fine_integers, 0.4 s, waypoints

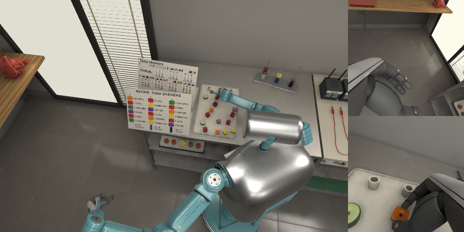R 643 -197 20, 29 20 -94, 54 -84 -1, 14, tips 15 25 124, 15 65 125, 6 44 70. L 218 684 340, 37 -64 -67, -52 -74 42, 36, tips 15 -21 125, 21 -72 126, 4 -72 125. Base. Camera -176 470 1433, 49 -19 -85, -45 -89 -6
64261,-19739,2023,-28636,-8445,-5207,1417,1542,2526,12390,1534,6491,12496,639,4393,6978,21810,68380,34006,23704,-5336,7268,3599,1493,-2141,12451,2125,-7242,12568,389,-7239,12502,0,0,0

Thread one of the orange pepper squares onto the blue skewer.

63534,-22412,7679,-28619,-8505,-5240,0,1539,2875,12343,1586,6248,12452,642,4394,6592,21790,68375,33992,23704,-5338,7268,3598,1489,-2152,12452,2122,-7256,12569,461,-7286,12542,2,-2,-1
